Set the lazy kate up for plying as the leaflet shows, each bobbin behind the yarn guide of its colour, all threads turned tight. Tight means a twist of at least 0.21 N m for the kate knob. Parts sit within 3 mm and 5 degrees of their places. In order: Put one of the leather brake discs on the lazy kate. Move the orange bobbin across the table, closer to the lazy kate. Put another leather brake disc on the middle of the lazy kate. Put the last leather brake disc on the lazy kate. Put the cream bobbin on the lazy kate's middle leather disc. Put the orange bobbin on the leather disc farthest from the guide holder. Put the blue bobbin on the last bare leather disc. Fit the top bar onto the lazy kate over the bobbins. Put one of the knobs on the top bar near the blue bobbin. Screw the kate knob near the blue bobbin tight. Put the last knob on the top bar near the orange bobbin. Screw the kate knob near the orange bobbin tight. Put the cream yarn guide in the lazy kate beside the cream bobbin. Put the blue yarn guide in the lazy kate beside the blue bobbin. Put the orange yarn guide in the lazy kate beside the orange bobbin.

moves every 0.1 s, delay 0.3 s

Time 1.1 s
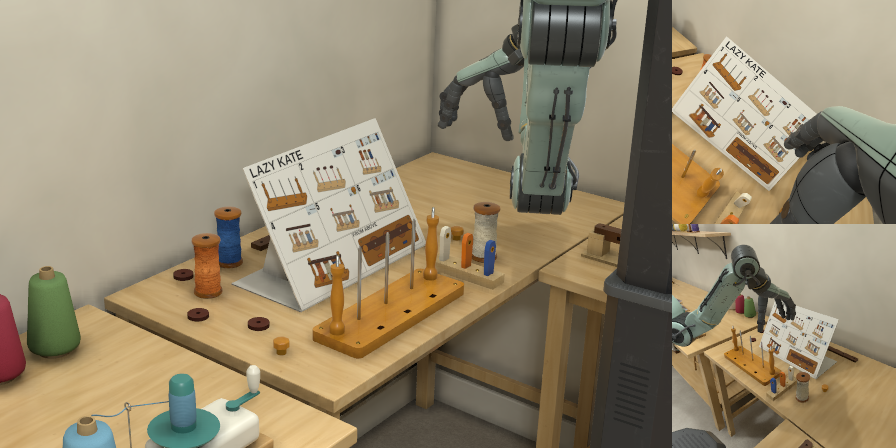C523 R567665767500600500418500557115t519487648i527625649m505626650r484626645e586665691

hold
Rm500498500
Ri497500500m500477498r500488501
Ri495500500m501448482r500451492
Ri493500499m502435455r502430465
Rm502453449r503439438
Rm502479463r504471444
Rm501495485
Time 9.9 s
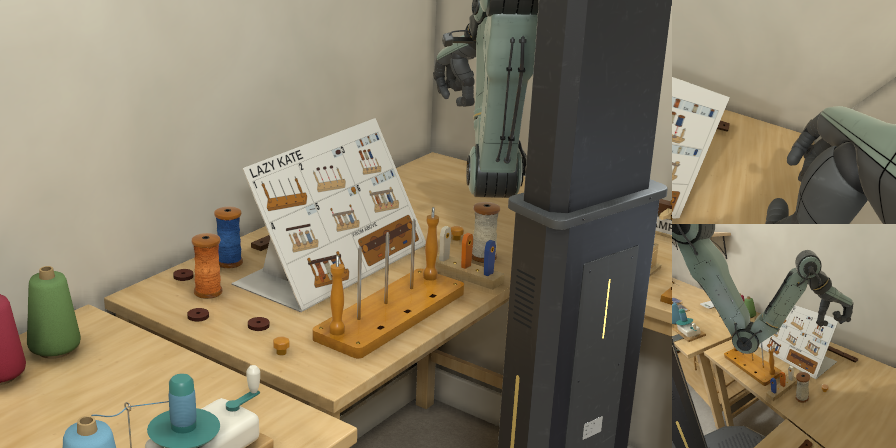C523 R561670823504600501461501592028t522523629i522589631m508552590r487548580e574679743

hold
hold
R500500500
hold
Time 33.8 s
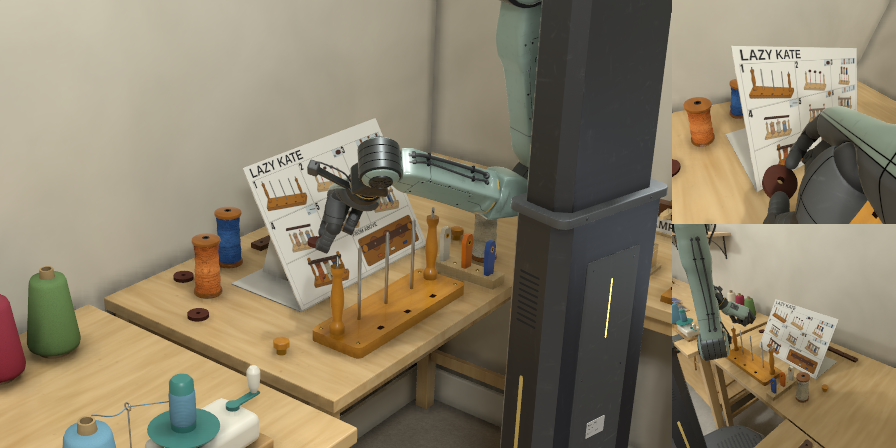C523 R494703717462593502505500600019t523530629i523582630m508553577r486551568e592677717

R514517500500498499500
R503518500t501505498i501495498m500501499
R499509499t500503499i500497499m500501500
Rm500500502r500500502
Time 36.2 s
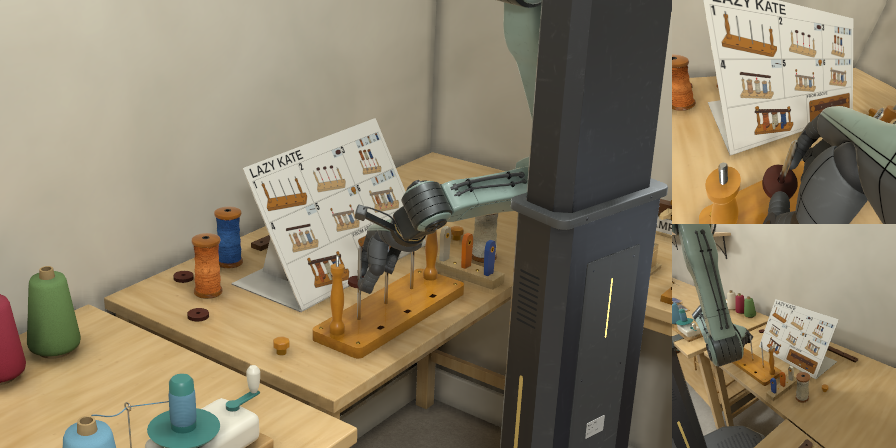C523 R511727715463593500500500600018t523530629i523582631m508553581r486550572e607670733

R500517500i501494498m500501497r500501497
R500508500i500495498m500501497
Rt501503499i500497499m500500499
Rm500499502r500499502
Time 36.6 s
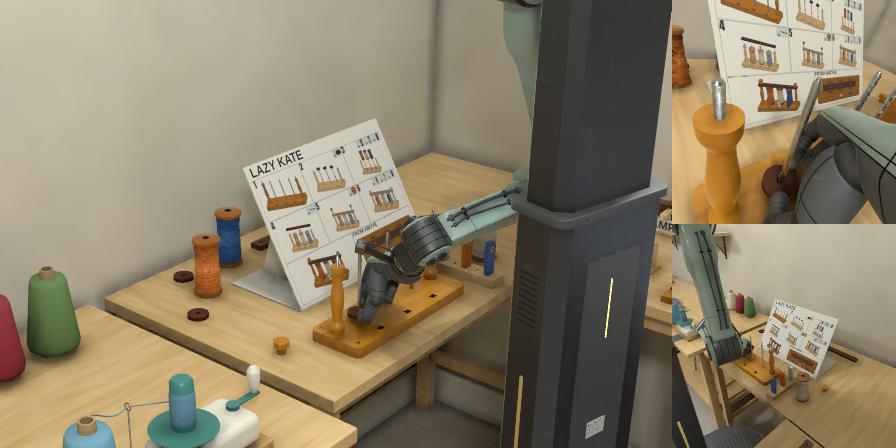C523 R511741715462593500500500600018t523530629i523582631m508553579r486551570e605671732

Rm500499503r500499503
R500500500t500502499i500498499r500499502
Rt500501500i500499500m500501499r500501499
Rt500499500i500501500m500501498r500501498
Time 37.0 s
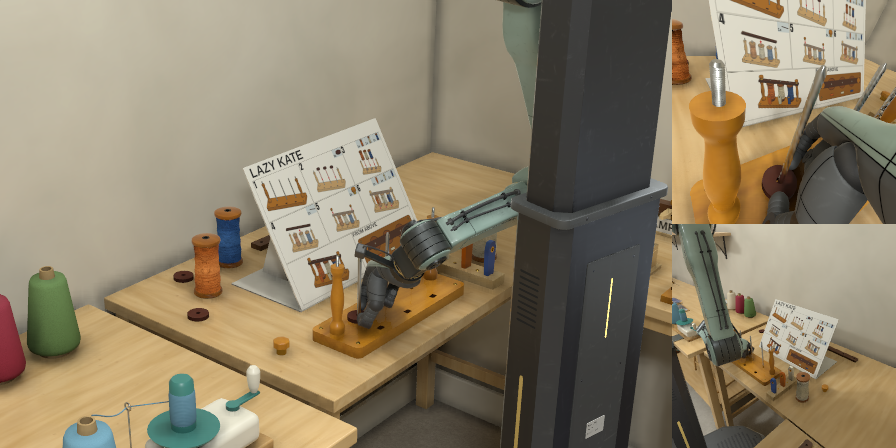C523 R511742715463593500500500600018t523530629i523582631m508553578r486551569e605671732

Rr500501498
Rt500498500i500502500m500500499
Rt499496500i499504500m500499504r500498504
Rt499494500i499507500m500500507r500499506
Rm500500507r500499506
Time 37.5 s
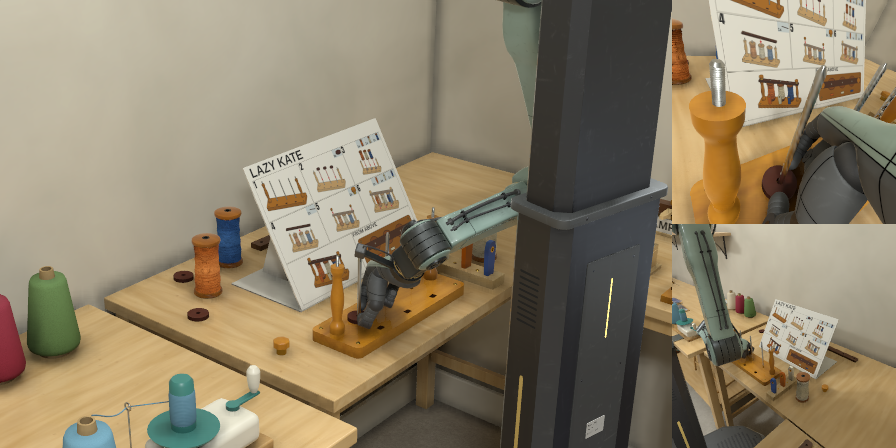C523 R511742715463593500500500600020t523529629i523582631m508554578r486551569e605671732

Rm500500507r500499506
Rm500499505r501499505
R500498500m500499504
R500488500r500500502
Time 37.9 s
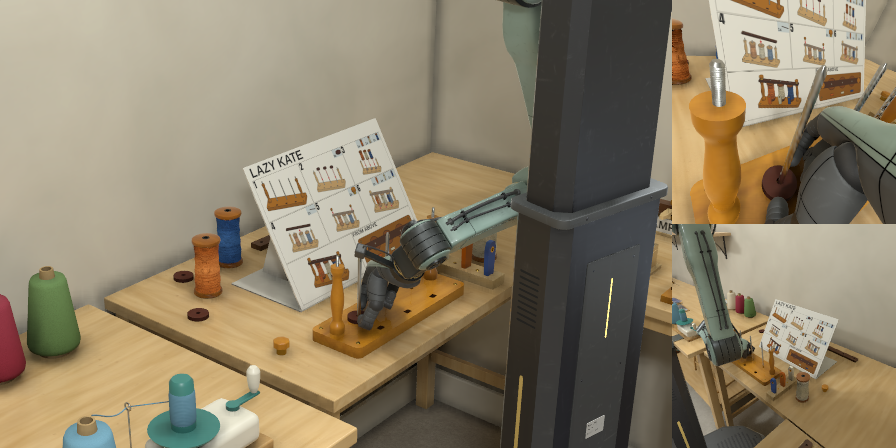C523 R511742715463593500500500600028t522524629i522589631m508553584r486550574e605671732

R500477500
R501468500
R500462500
R500459500
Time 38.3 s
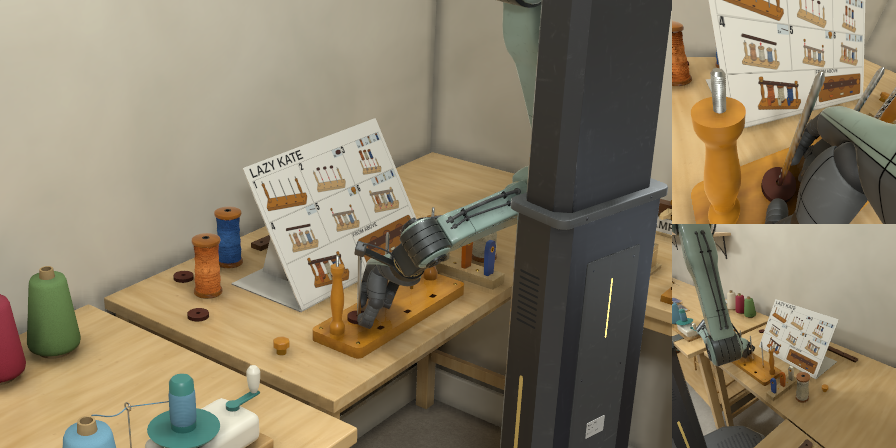C523 R511740715463593500500500600029t522523629i522590631m508552589r487549579e606671732

R500458500
R499458500
R497457500
R490457500501499498500
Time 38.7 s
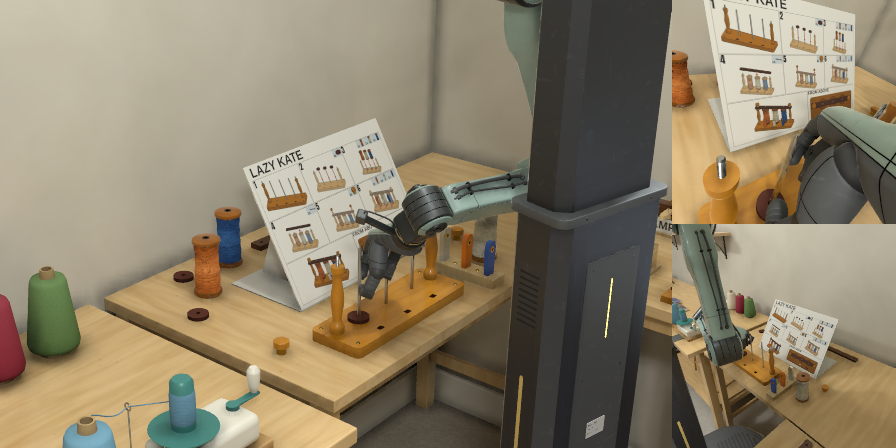C523 R511724715463593500500500600029t522523629i522590631m508552589r486549579e607670733

R480461501501498496500
R465480502501497493500
R454501502501496490500
R453517502502496490500
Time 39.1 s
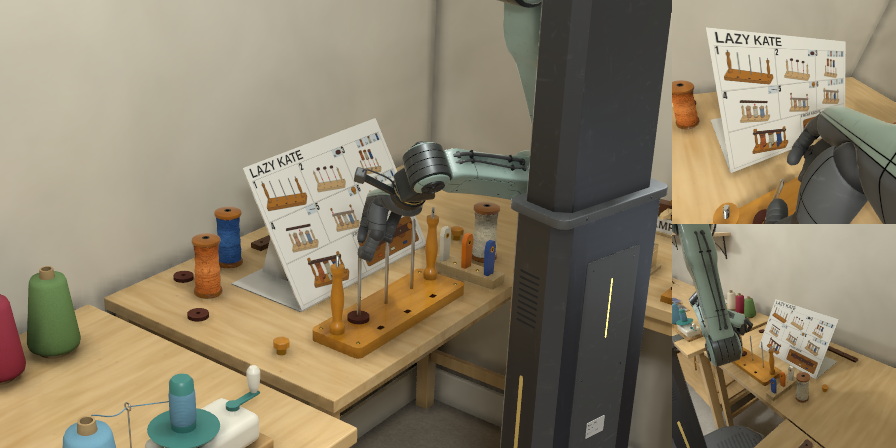C523 R510705715464593499499500600029t522523629i522590631m508552589r486549579e605671731

R460525502502496492500
R476526502501498496500
R491522501500499499500
R498513500
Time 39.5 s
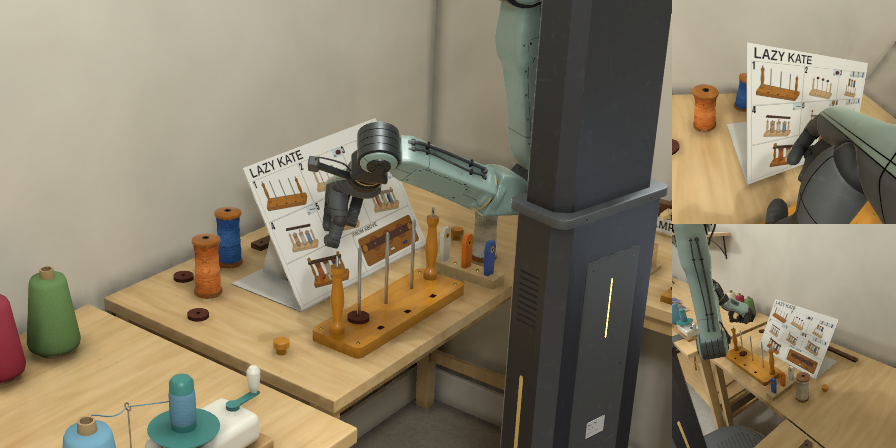C523 R493703716477597499493500600029t522523629i522590631m508552589r486549579e588678715

R500504500
hold
hold
hold
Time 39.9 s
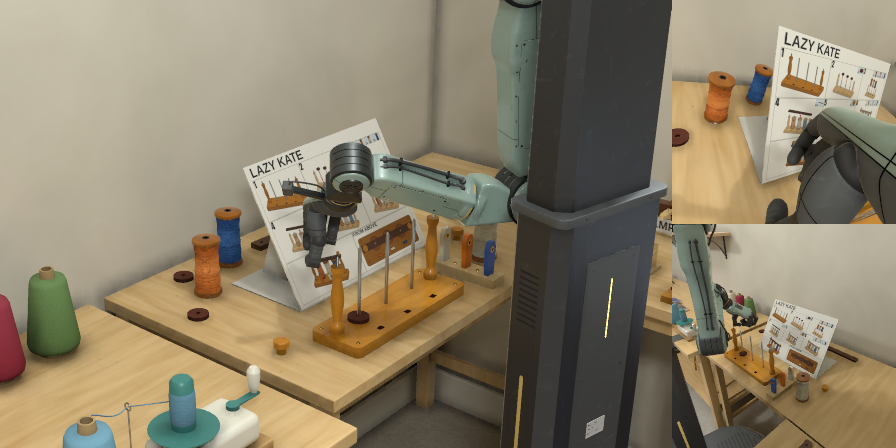C523 R486712717481598499491499600029t522523629i522590631m508552589r486549579e583679712

Rt500498504i500504506m499500505
Rt500489514i502515516m499502524
Rt501476518i505527518m498526549
Rt500469513i507528511m500564553
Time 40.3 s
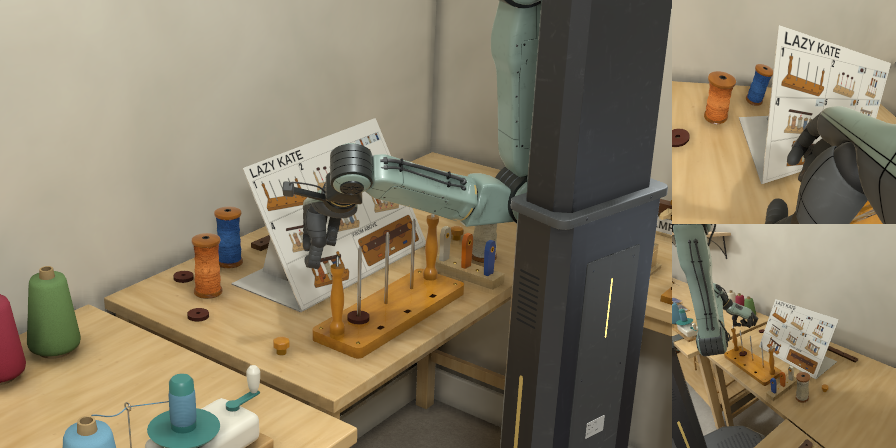C523 R486712717481598499491499600029t522523629i522590631m508552589r486549579e584679713

Rt500476505i506515503m501563534
Rt497488501i504504501m502547511
Ri503503500m501521501
Rt498498500m501509500
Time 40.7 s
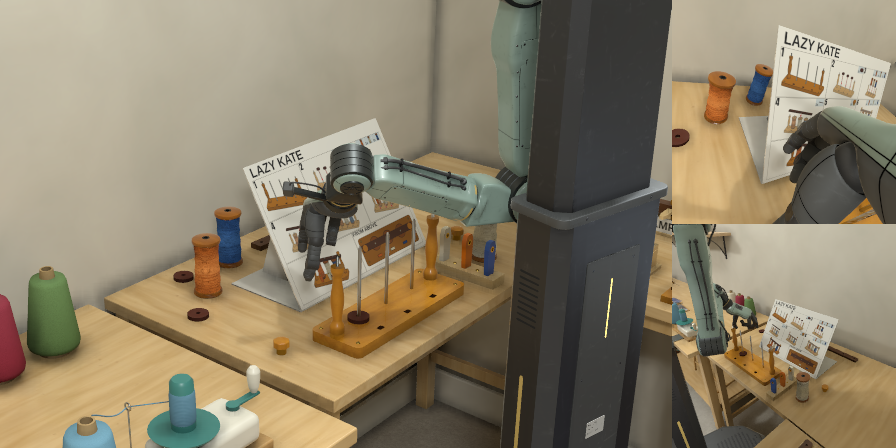C523 R486713717481598499491499600092t523495648i527621650m506592647r486549579e584679713

hold
R498500501t500501500i500499500m500499499
R489499504500500499500t500505501i500496500m500495500
R477498507500499498500t500509501i500493500m500492500
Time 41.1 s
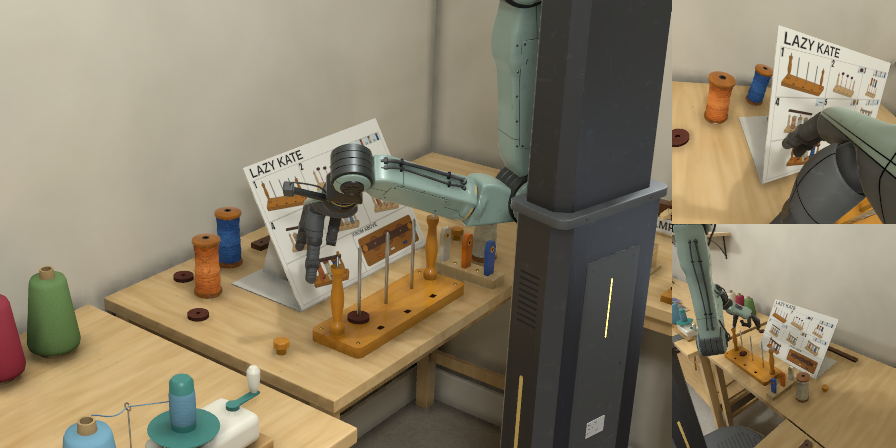C523 R486712717481598499491499600115t520487648i531623650m508625650r486549579e584679713

R464496510501499497500t500510501i500493499m500490500
R455496513501499497500t499511500m500489500
R452495514500498497500t499511500i500495499m500489500
R452495515500498497500t500511500i500493500m500489500
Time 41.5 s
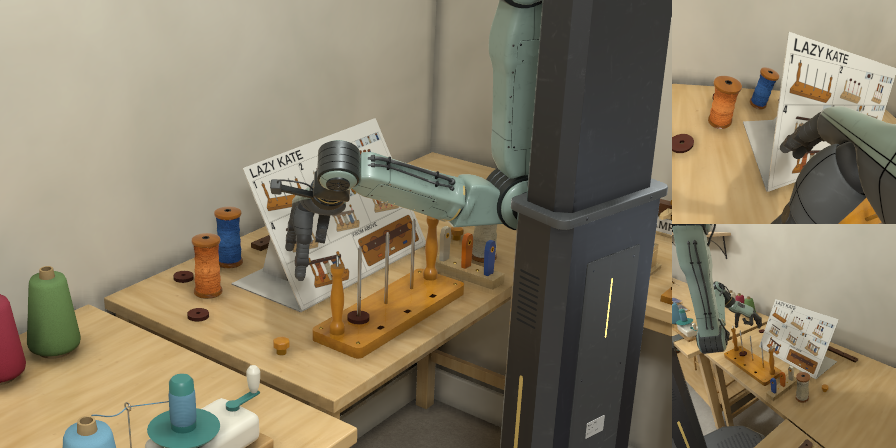C523 R480712719483599499490499599104t520494649i531615652m508619650r486549579e579679711

R452495516501499497500t500510500i500490500m500490500
R452495515501499497500t500504500i500491500m500495500
R452495516501498497500t500503500i500497500m500496500
R454496520501498497500t500499500i500501500m500499500
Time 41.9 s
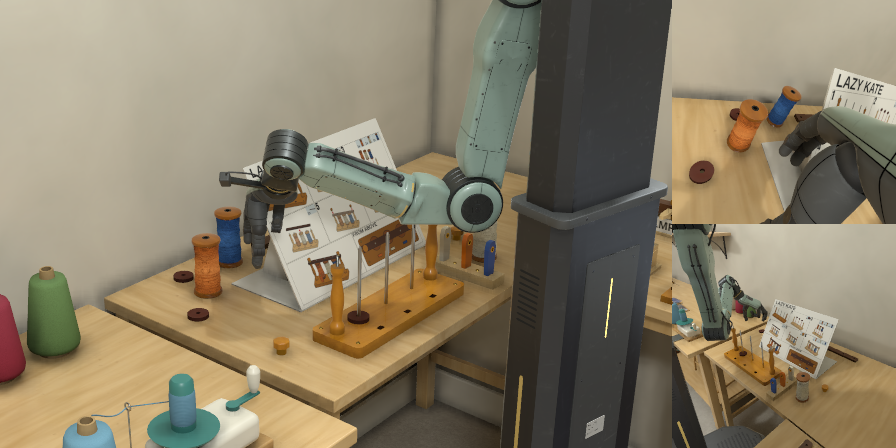C523 R459710725488599499488500599079t519507649i530607650m508605650r486549579e558678707

R464497529501498496500t500503500i500500499m500497500r500500499
R475497539501498496500t500500499i500499500m500499500r500500501
R488499546500498497500t500501500i501500500
R498502545500499498500i500498500
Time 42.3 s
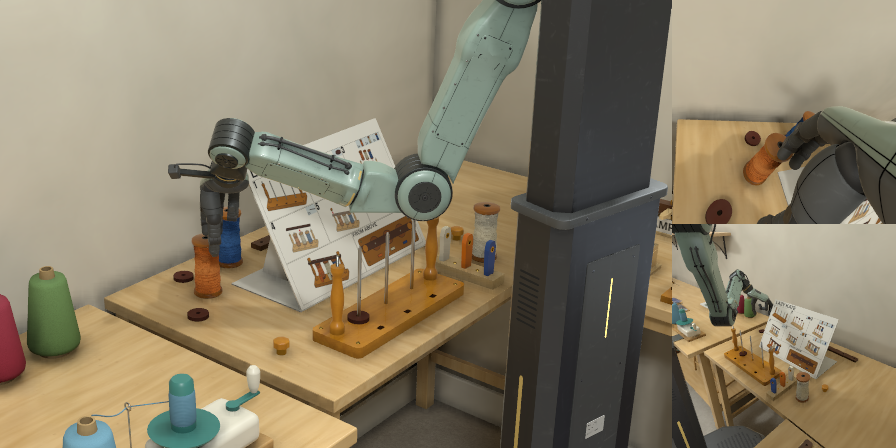C523 R439708734495600500485500599071t520511649i530602650m508600650r486549579e536673707

R502509529501499499500
R502514512t500501500
R501511502
R500504500
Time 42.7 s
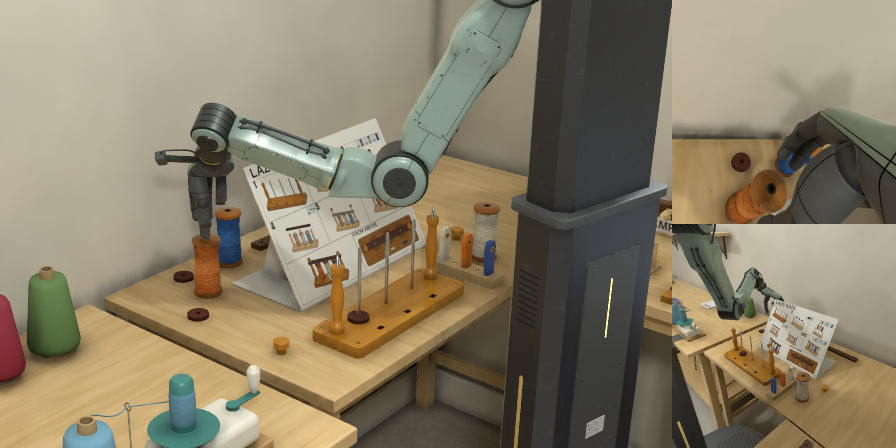C523 R434709753500600499483501599069t520512649i531600650m508599650r486549580e527669713

hold
hold
R501508500
R501515500
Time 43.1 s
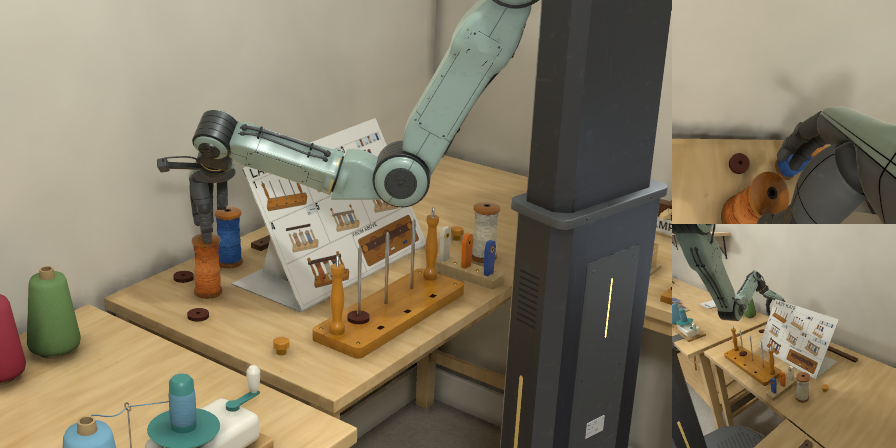C523 R434712754500600500482500598067t520513649i530599650m508599650r486549580e528670714

R500520500
R500522500
R500520500
R500514500
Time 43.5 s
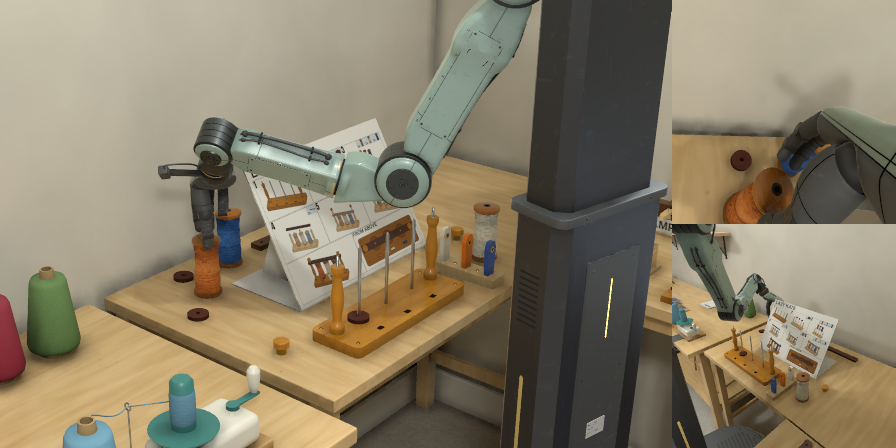C523 R435717754500600500482500598067t520513649i530599650m508599650r486549580e529670714

R500507500
hold
hold
hold
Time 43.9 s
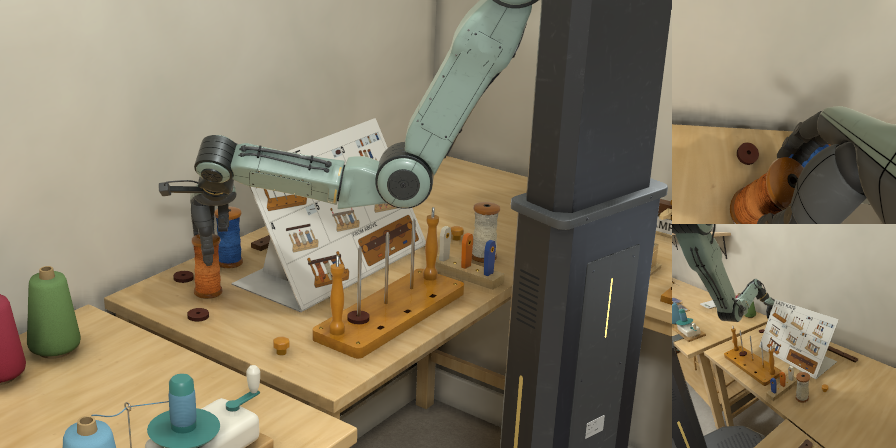C523 R435724754500600500483500598067t520513649i530599650m508599650r486549580e530670714

Rt500503500i500496500m500496500
Rt500505500i500495500m500495500
Ri500495500m500495500
Rt500504500i500495500m500495500
Rt500504500i500495500m500495500
Rt500504500i500495500m500495500
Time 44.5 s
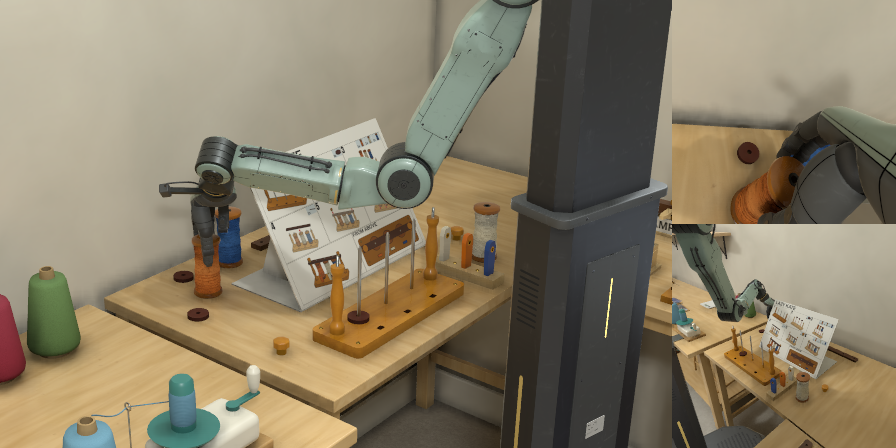C523 R435725754500600500483500598062t520515649i530596650m508596650r486549580e530670714

Rt500504500i500495500m500495500
Rt500504500i500495500m500495500
Rt500504500i500496500m500495500
Rt500504500i500496500m500495500
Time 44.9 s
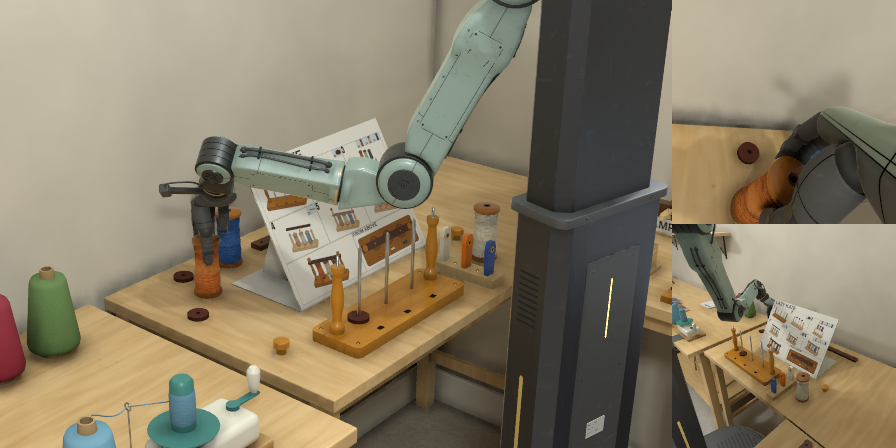C523 R435725754500600500483500598051t520520649i530590650m508590650r486549580e530670714

Rt499500500i500495500m500495500
Rt500502500i500499500m500499500r500500499
Rt500507499i500499500m500498499r500500498
Rt501512498i500498499m500497498r500500496
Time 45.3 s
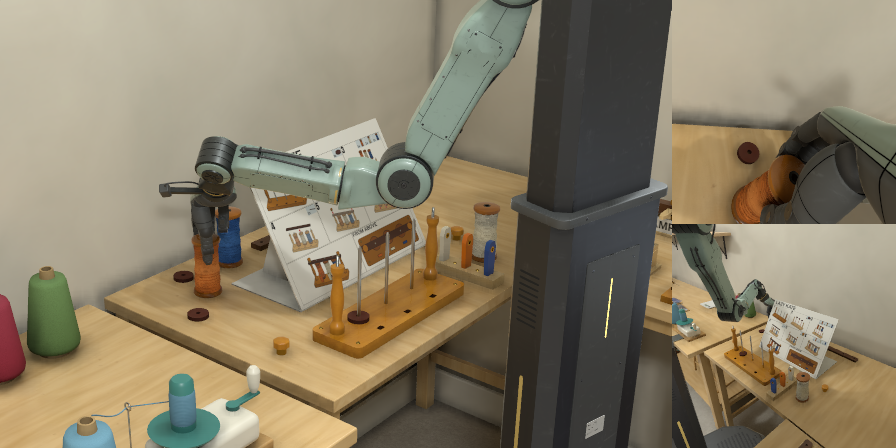C523 R435725754500600500483500598043t520523649i531585650m508584650r486549580e530670714

R501495499t501512498
R501486497t501512498i499494499m500494498r500500496
R505482487r500500497
R513486470r500500497
R521491458r500501497
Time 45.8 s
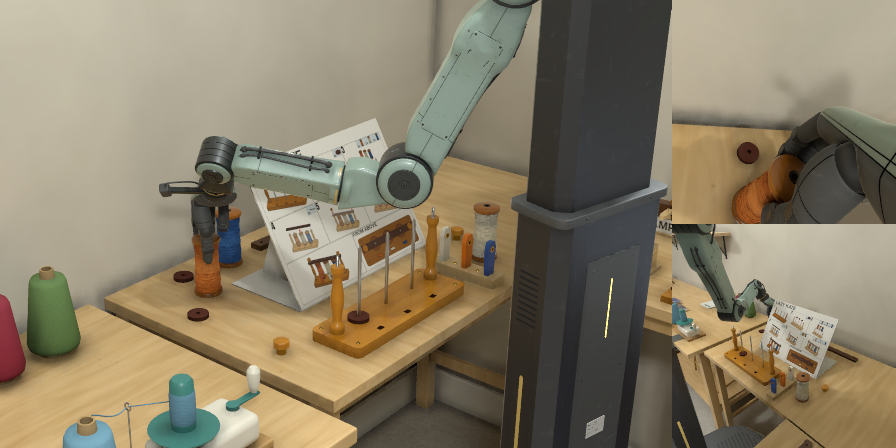C523 R435724754500600500483500598041t520525649i531585650m508584650r486549577e530670714

R527494454
R532497455r500501497
R537500459
R540503463r500501497
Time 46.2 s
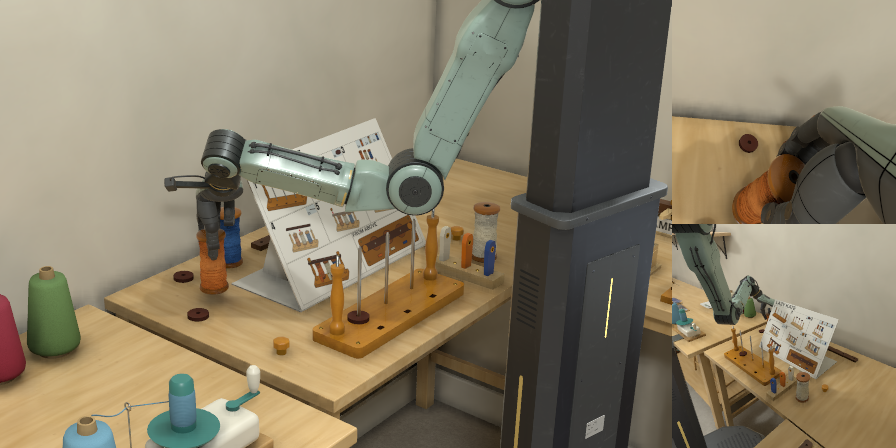C523 R440718743499600501482499598040t520525649i531585650m508584650r486549573e535673710

R543506467
R537509474
R525512484r500501498
R513511492
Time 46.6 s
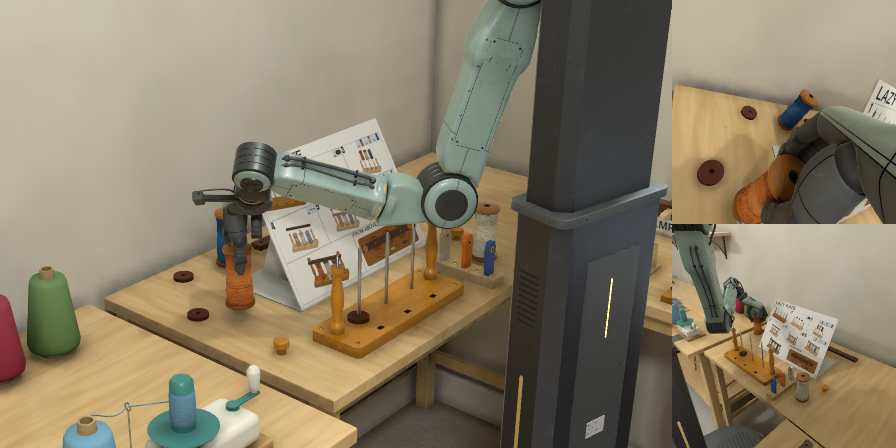C523 R455717724499600501482499598040t520525649i531585650m508584650r486550570e549677706

hold
hold
R500500500
hold
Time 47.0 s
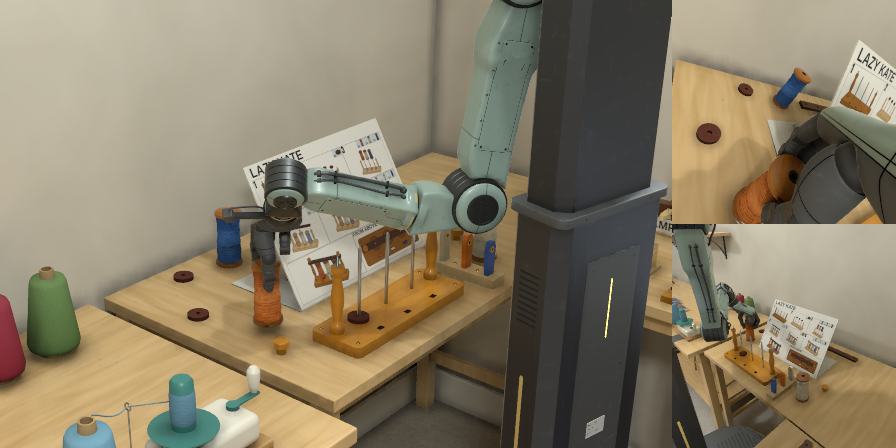C523 R467721716499600501483499598040t520525649i531584650m508584650r486552567e559679706

R501503500
R502509500500500501500
R502510500500500502500
R501505500
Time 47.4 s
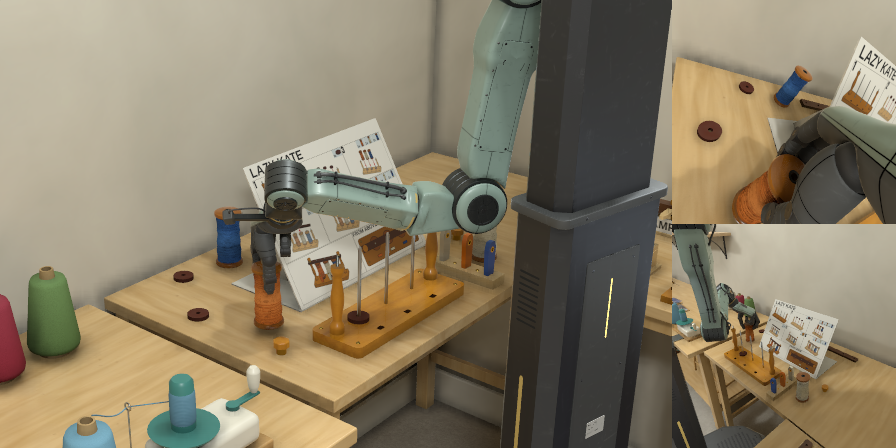C523 R467722716500600500483500598040t520525649i531584650m508584650r486552567e559679706

hold
hold
Rt500508499i500496499m500496499
Rt500503500i500499500m500498500
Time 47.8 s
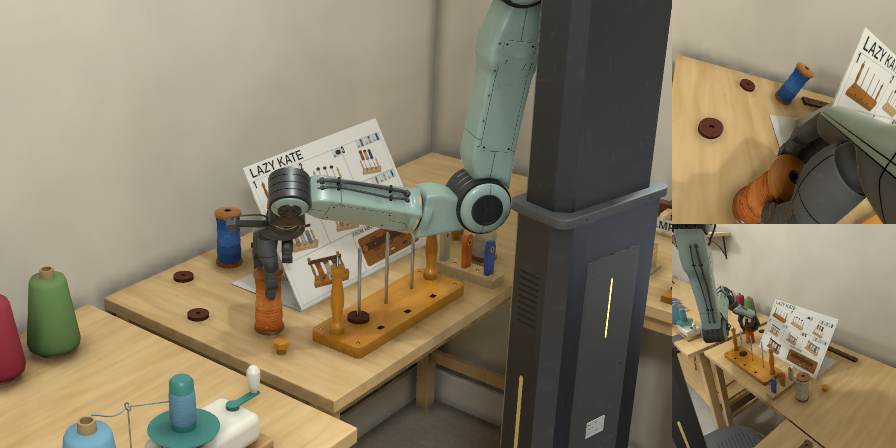C523 R468725716498600500483499598040t520525649i531584650m508584650r486552567e561679706

Rt500499500i500501500m500501500
hold
Rt500499500i500501500m500501500
Ri500501500m500501500
Rt500497500i500503500m500503500
Rt500493500i500508500m500508500r500499504
Rt500491500i500510500m500511500r500497507
Rt500491500i500511500m500511500r500497509
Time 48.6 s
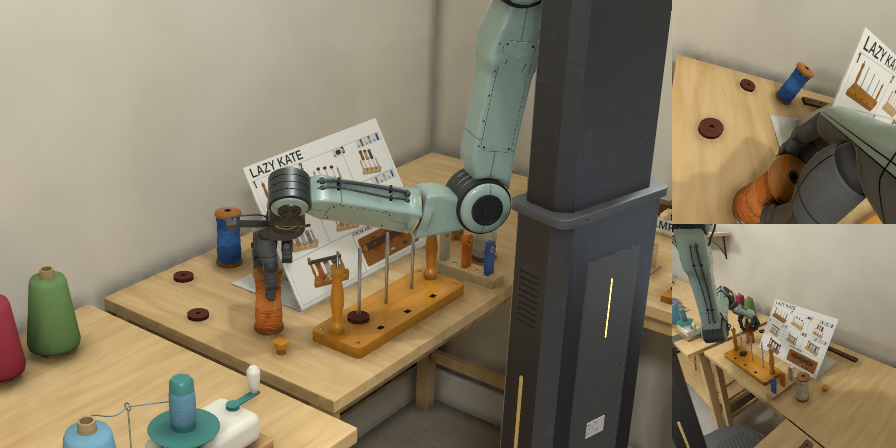C523 R467725716498600500483499598044t520522649i531586650m508585650r486552567e561679706

Rt500495500i500507500r500498508
Rt500498500
Rr500500503
hold
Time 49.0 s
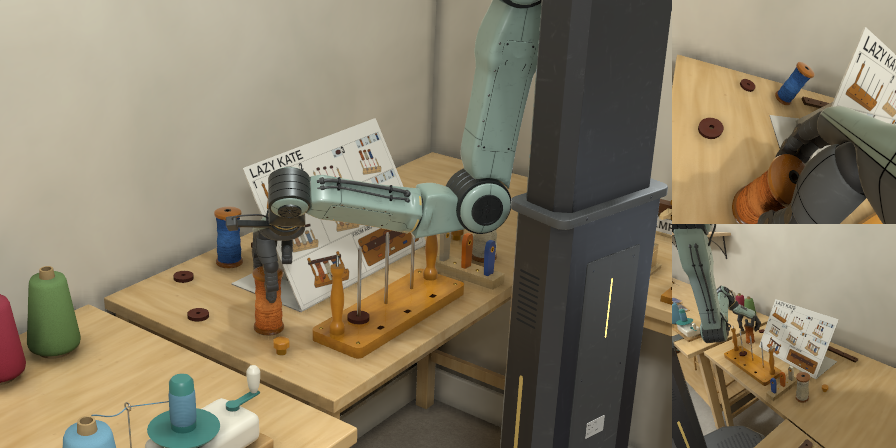C523 R468725716498600500483499598063t520514649i531596650m508596650r486549574e561679706

R500498500r500500501
R500491500
R500481500
R500472500501501501500
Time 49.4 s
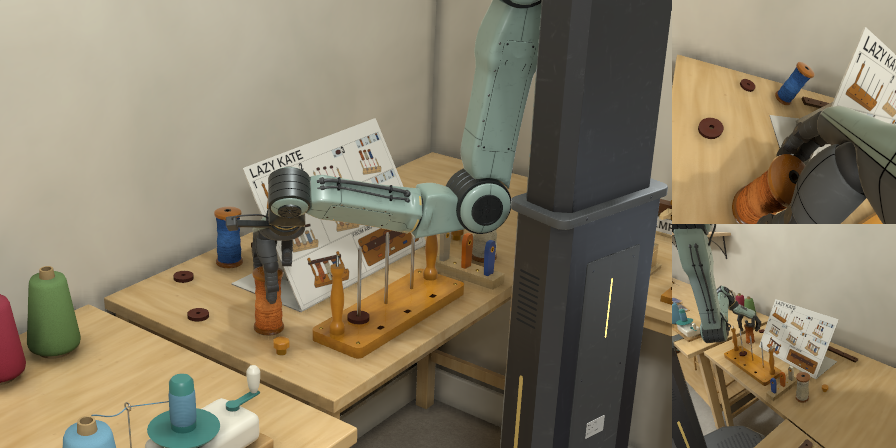C523 R468725716498600500483499598068t520512649i531600650m508599650r486548579e561679706

R500468500501503502500
R501475500500505503500
R501485500500505504500
R501494500500503503500
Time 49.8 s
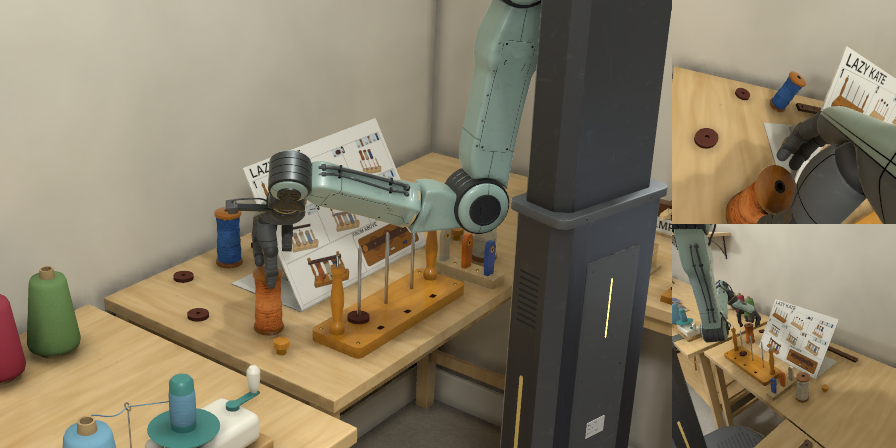C523 R467715716497600501484498599068t520512649i531600650m508599650r486548579e560679706

hold
R500500500
hold
hold
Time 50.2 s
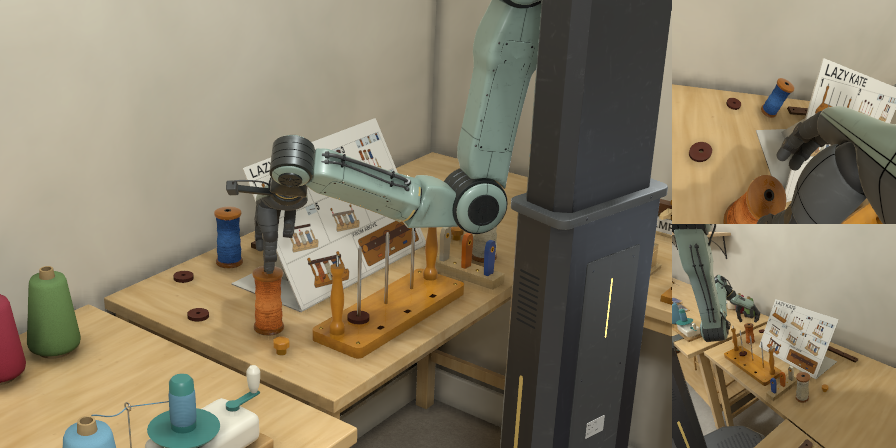C523 R468709716492600501489498599068t520512649i531600650m508599650r486548579e559679706

Rt500498500i499504500m500495498
Rt500490501i496512501m498478487
Rt500481500i494520500m498462467
Rt500480499i492517499m500461453
Rt500485498i492513497m503476455
Rm503491474
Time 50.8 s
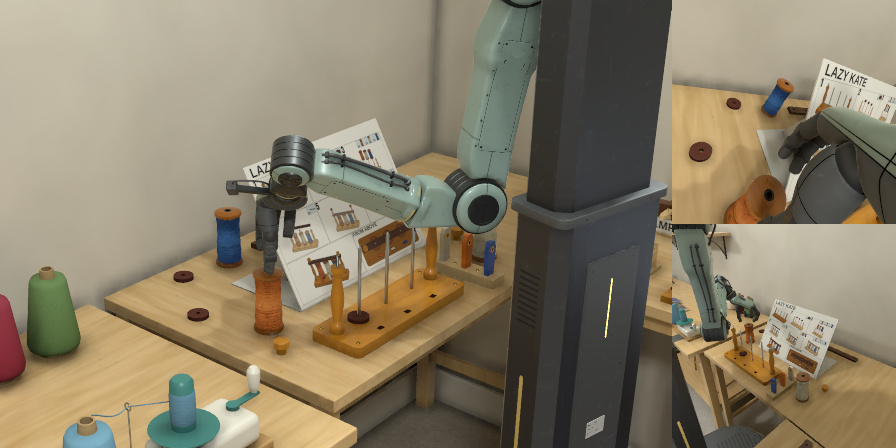C523 R468709716492600501489498599071t519506650i529608651m506584642r486548579e559679706

Rm500498490
Rm500500496
R499500501500501500500t500501500i500498500
R493504505500502501500t500505501i500495501
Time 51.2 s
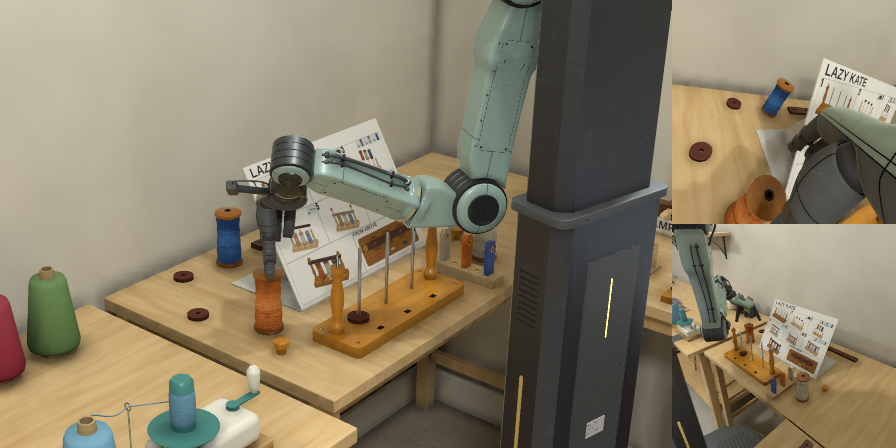C523 R468709716492600501489498599082t519488648i520625648m508552592r486548579e559679706

R486507509500502502500t500508501i500492501
R480510513500503503500t500510501i500491501
R476512516500504504500t500510500i500490501
R475514519500505504500t500510500i500490500
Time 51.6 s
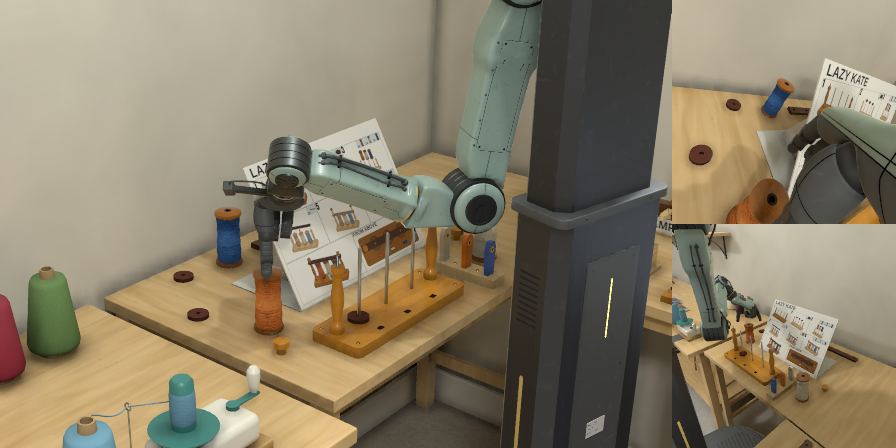C523 R465711717491600501491498600077t520491648i520621649m508553589r486548579e558678705

R473514520500505504500t500511500i500489500
R473515522500505505500t500510498i500489496
R474515523501506505500t500510493i500489491
R475516524501506505500t501511486i501490486
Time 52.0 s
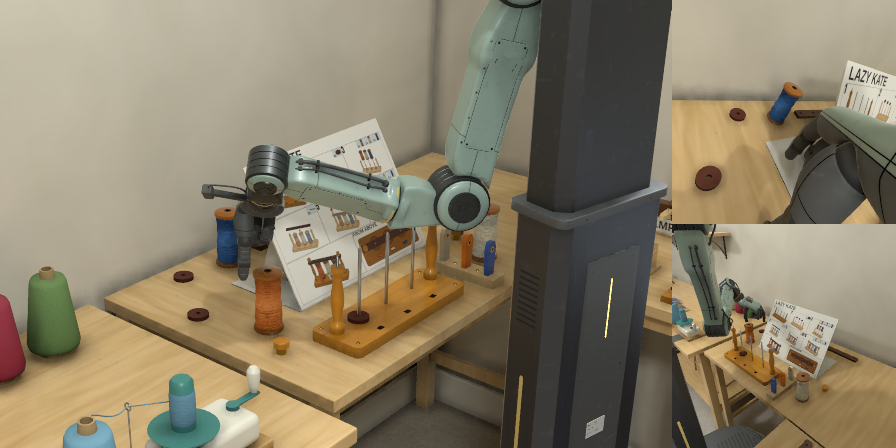C523 R455716725486599502498498600058t520503649i520608650m508553589r486548579e552677706

R476516525500505505500t502510482i502492486
R477515526500505505500t501505490i501497492
R477515527501505505500t501504493i500500499
R478516528501505505500t500501497i500499497
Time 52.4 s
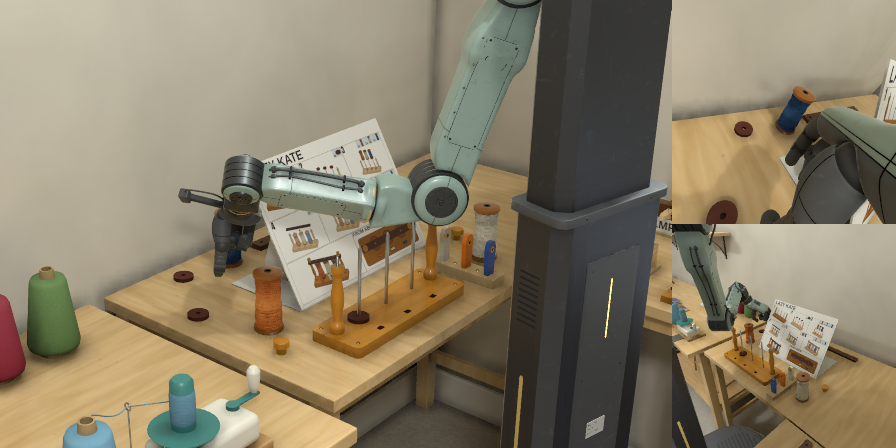C523 R443723735480598503506498600035t521518639i520593638m508553589r486548579e543675707

R479515528500506505500
R481515529500506505500t501500499
R482515530501505505500t501500500
R483515530501505505500t500500501
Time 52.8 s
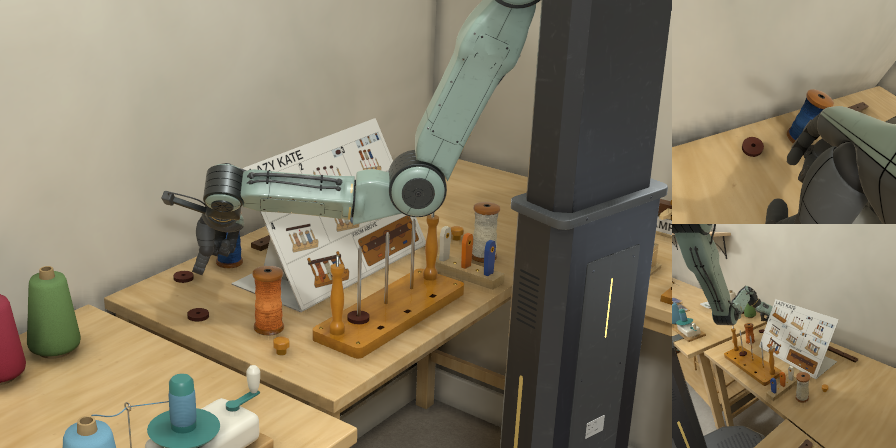C523 R433730747474596505514498599029t522523629i521590632m508553589r486548579e534672710

R484515530500505505500t499500500
R486515528500505504500
R489514523501504503500
R493513515501502503500
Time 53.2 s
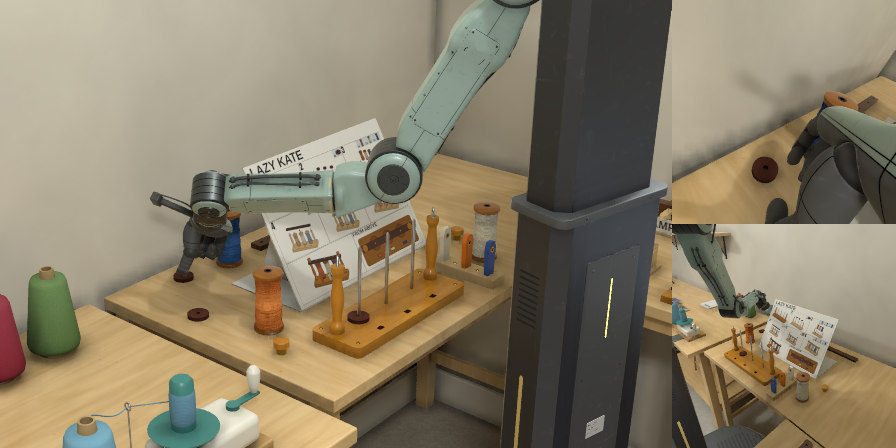C523 R425737760468594508522499597029t522523629i522590630m508553589r486548579e525668714

R496512509500501502500
R498507504500501501500
hold
hold
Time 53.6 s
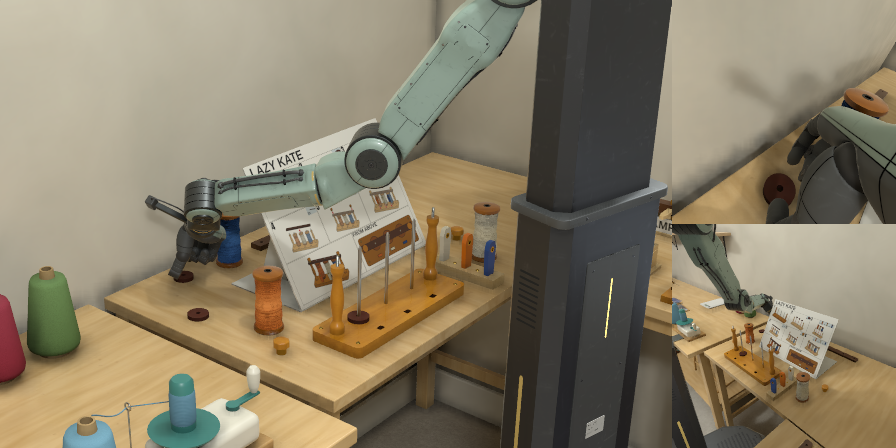C523 R420743769465593510527500596029t522523629i522590630m508553589r486548579e516663718

hold
R500505500
R500511500
R500513500
R500511499
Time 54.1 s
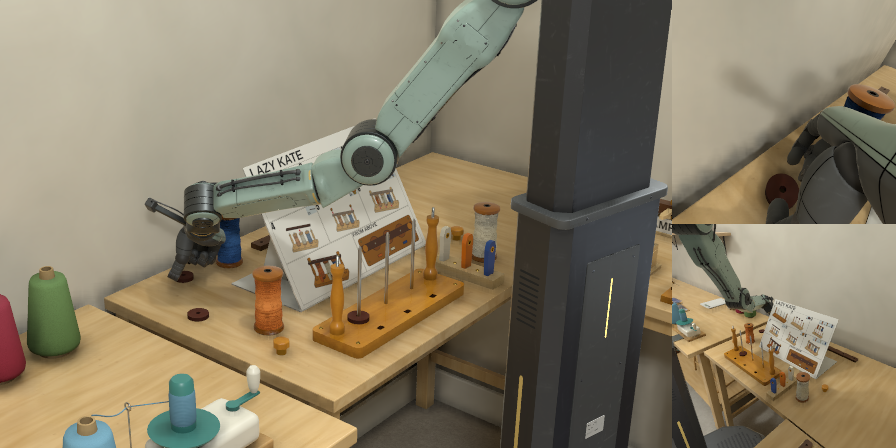C523 R420744770464593510527500596029t522523629i522590630m508553589r486548579e514661719

R501506499
hold
Ri500500501
hold
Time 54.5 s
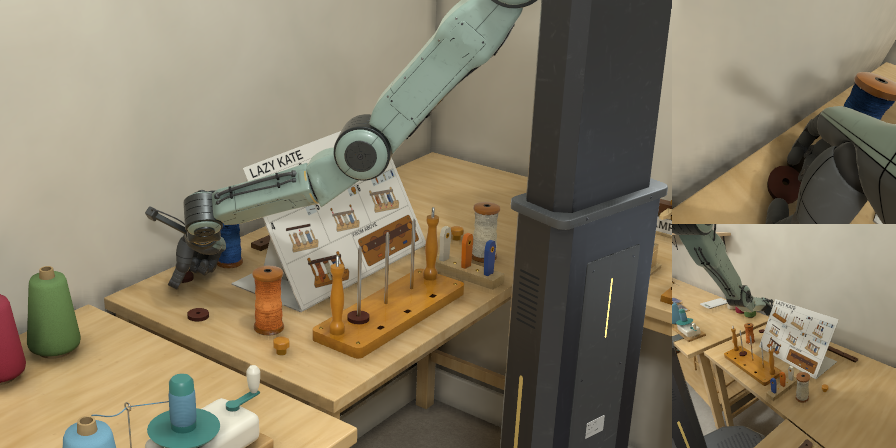C523 R420749770464593510527500596029t522523628i522590630m508553589r486548579e511659720

Rt500501501i500499501
Rt501504500i501496500
Ri501495500
Rt500505500i500495500
Rt500504500i500495500
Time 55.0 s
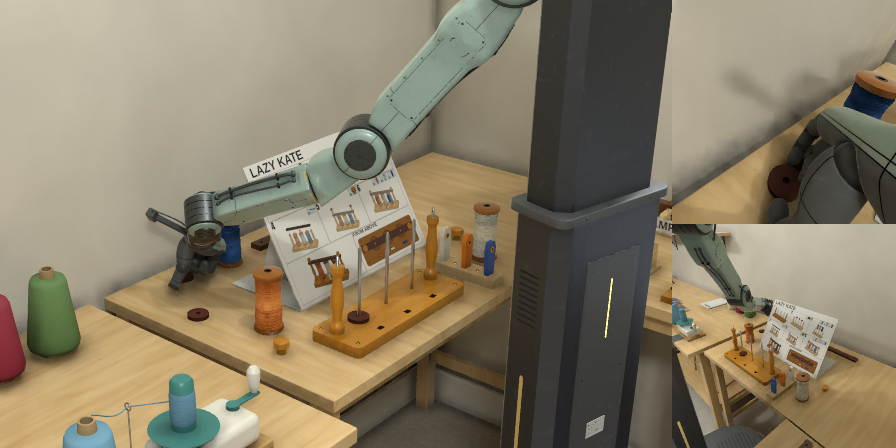C523 R420749770464593510527500596028t522524629i522589630m508553589r486548579e511659720

Rt500499500i499500500
Rt500501499i500498499m500500499r500500499
Rt500503499i501496499m500500496r500500496
Rt500504499
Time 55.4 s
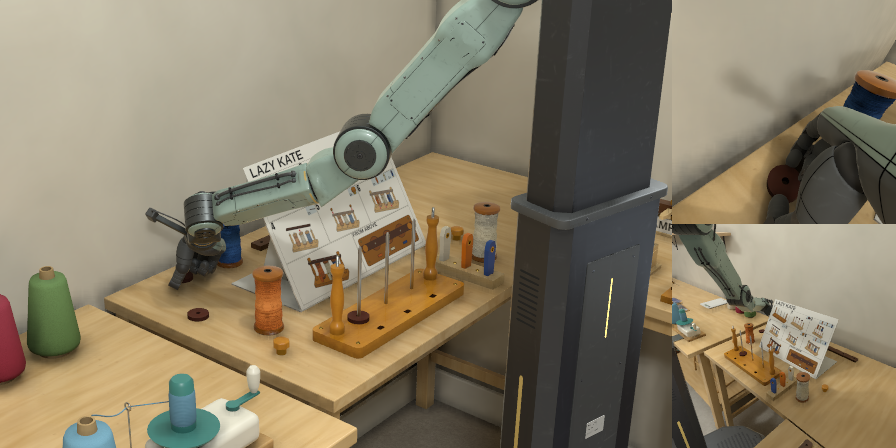C523 R420749770464593510527500596022t522527629i523584630m508553589r486548579e511659720

R500499501t500505499i501495499m500500496r500500496
R500498501t500505499m500500496r500500497
R500496500t500503499i500496499m500500496r500500497
R500492500t500502500i500498500m500500496r500501497
